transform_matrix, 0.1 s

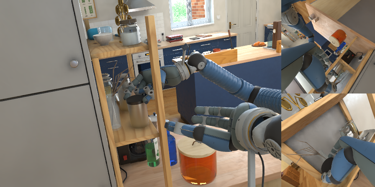R 599 -637 125, 72 57 -38, 62 -79 -1, 49, tips 25 25 198, 26 128 200, 11 72 101, -19 68 90. L 534 -275 144, 59 -80 -6, 74 52 42, 104, tips 27 -10 198, 37 -140 200, 7 -140 200, -22 -142 194. Camera 761 302 480, -17 -92 -34, -96 23 -13
right matrix: 0.311 0.616 0.724 0.599 0.227 -0.788 0.573 -0.637 0.923 -0.013 -0.385 0.125; gripper: 0.049; thumb: 0.025 0.025 0.198; index: 0.026 0.128 0.200; middle: 0.011 0.072 0.101; ring: -0.019 0.068 0.090
left matrix: 0.308 0.744 0.592 0.534 0.299 0.516 -0.803 -0.275 -0.903 0.424 -0.063 0.144; gripper: 0.104; thumb: 0.027 -0.010 0.198; index: 0.037 -0.140 0.200; middle: 0.007 -0.140 0.200; ring: -0.022 -0.142 0.194

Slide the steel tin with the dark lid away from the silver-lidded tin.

right matrix: 0.254 0.761 0.597 0.597 0.278 -0.649 0.708 -0.621 0.926 -0.014 -0.377 0.127; gripper: 0.034; thumb: 0.028 0.048 0.195; index: 0.029 0.106 0.198
left matrix: 0.158 0.792 0.590 0.530 0.183 0.564 -0.805 -0.292 -0.970 0.235 -0.056 0.143; gripper: 0.105; middle: 0.007 -0.141 0.199; ring: -0.022 -0.141 0.194
